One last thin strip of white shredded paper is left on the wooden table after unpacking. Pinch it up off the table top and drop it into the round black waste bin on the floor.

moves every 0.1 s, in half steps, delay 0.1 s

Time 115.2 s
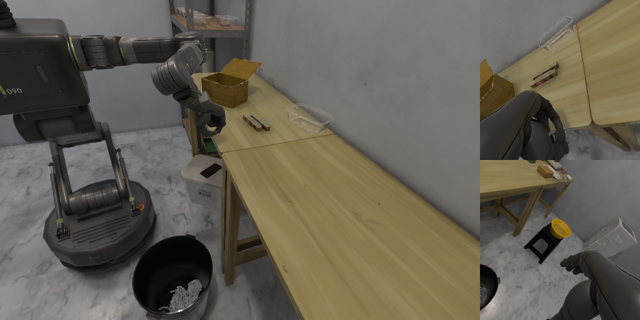C537 R388546338500600500549500413096t515488623i521606624m504606625r487607622l472604602e304516333 L478591391500600501425501434000t518461606i519449607m506455565r490457557l478459552e457537451

L425510419500526500500e480456425
L431530422499526501500e483484430
L438554432499528501500e486510433
L452578447499528501500
L463592461500528500500
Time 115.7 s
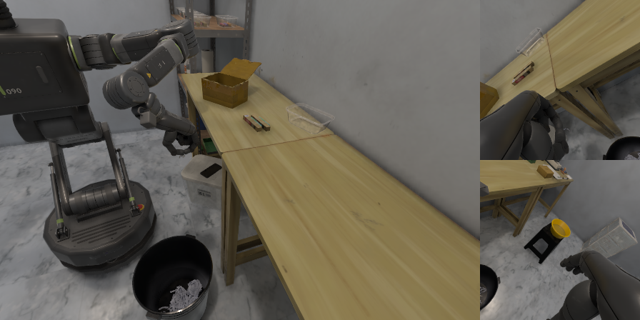C537 R388546338500600500549500413096t515488623i521606624m504606625r487607622l472604602e304517333 L463597374500600501413500451000t518461606i519449607m506455565r490457557l478459552e453532437

L475604474499526499500
L481608480499526499500
L483606483499526501500
L483606486499528501500i500503499
L485608487499528499500
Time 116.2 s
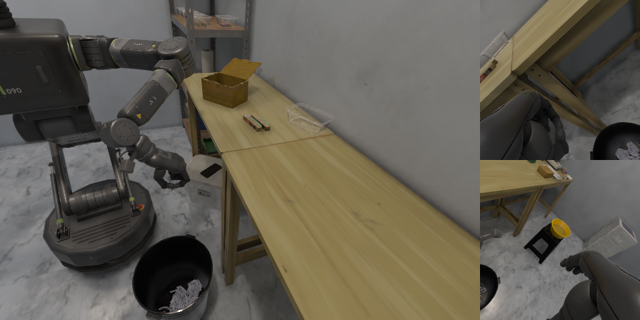C537 R389546338500600500549500413096t515488623i521606624m504606625r487607622l472604602e304516333 L456626366500600501403500475000t518461606i519449607m506455565r490457557l478459552e452547427

L485608487499528499500t500497498e489552474
L486608486500526500500e484552469
L485606484499526501500t500496498e481556471
L485606484497526500500e478562474
L485606487499526499500e475564474
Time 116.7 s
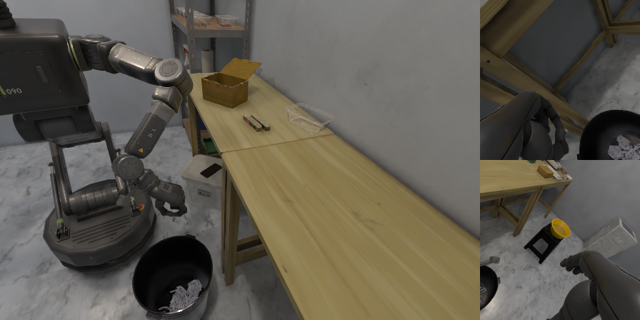C537 R388546338500600500549500413096t515488623i521606624m504606625r487607622l472604602e304516333 L452654362500600501400500499000t517460606i519449607m506455565r490457557l478459552e448561421

L483608486499528499500e473576481
L485608484499528499500e469584488
L485608484500526500500
L485606484500526500500
L485606484497526500500
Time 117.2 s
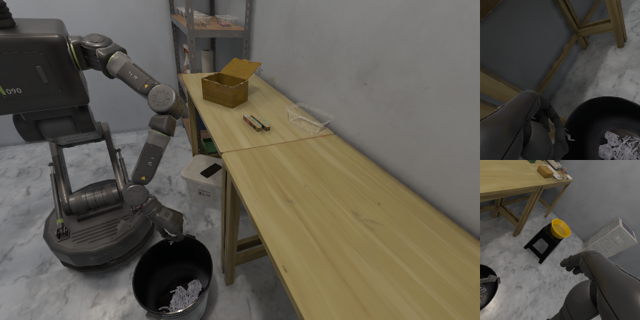C537 R389546338500600500549500413096t515488623i521606624m504606625r487607622l472604602e304516333 L449683358500600501403500523000t518460606i519449607m506455565r490457557l478459552e439581416

L486606483497526500500
L488600484499526499500
L489590486499526499500
L490576490499526499500
L492560491499526499500
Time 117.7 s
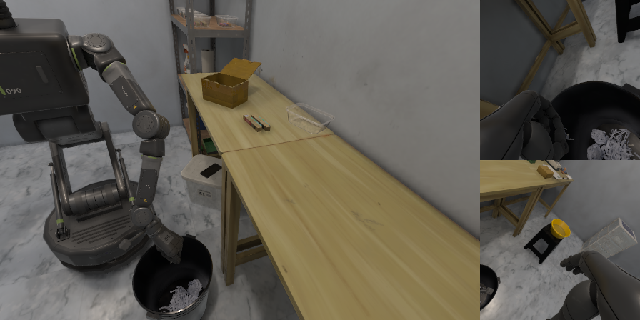C537 R388546338500600500549500413096t515488623i521606624m504606625r487607622l472604602e304517333 L446707354500600501410499543000t518460606i519449607m506455565r490457557l478459552e426597414

L496542493499524499500
L497526494499518499500
L499512499499510499500
hold
hold
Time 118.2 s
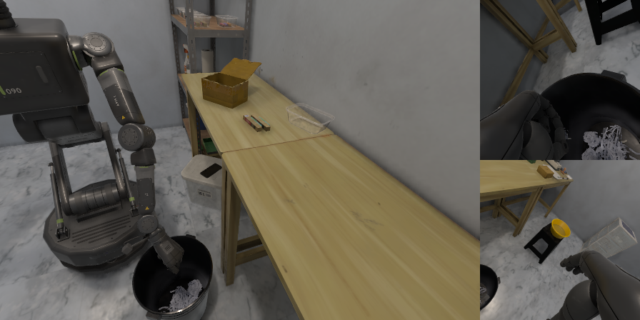C537 R388546338500600500549500413096t515488623i521606624m504606625r487607622l472604602e304517333 L444718352500600500419500559000t518460606i519449607m506455565r490457557l478459552e413607414

hold
hold
hold
L500496503
hold
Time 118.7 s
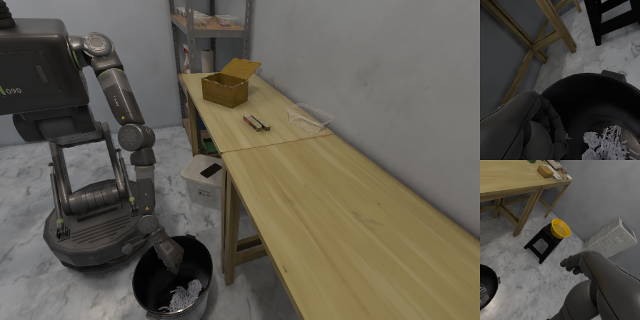C537 R388546338500600500549500413096t515488623i521606624m504606625r487607622l472604602e304517333 L445718352500600500419500558000t518460606i519449607m506455565r490457557l478459552e413607414

L501496501
hold
L499496501
hold
hold
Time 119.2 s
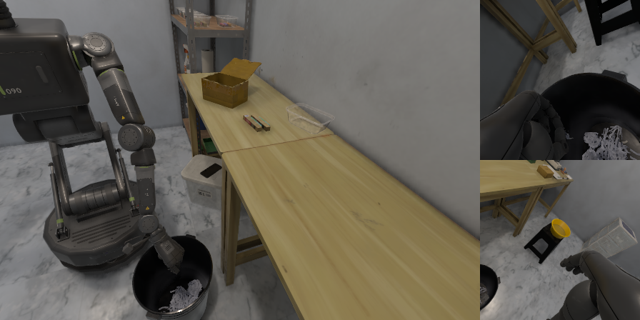C537 R388546338500600500549500413096t515488623i521606624m504606625r487607622l472604602e304517333 L445718353500600500419500558000t518460606i519449607m506455565r490457557l478459552e413607414

hold
hold
hold
hold
hold
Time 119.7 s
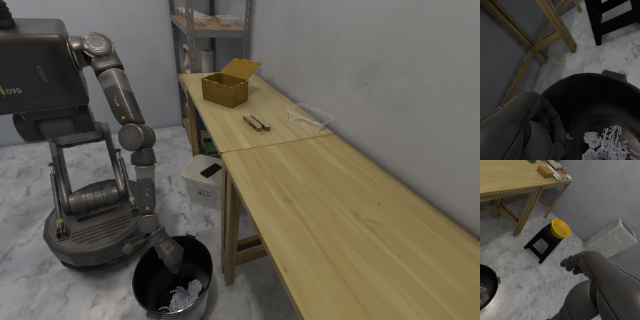C537 R388546338500600500549500413096t515488623i521606624m504606625r487607622l472604602e304517333 L445718353500600500419500558000t518460606i519449607m506455565r490457557l478459552e413607414

hold
Lt500499499i500501499r500500501
L499494501t500507501i499490501m500502503r499500503l500500502
Lt499517502i497479501m500501504r500503505l501502506
Lt498519501i497477500m500501508r500502507l500501504
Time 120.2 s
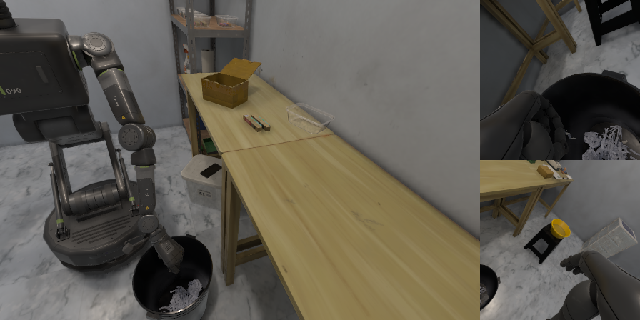C537 R388546338500600500549500413096t515488623i521606624m504606625r487607622l472604602e304517333 L445718353500600500419500558000t518463606i519444607m506456566r490458559l478459553e414607414

Lt499515501
Lt499508500m500500505r500500504l500500502
Lt500503499i500498500
Lt500501499
Ll501500501
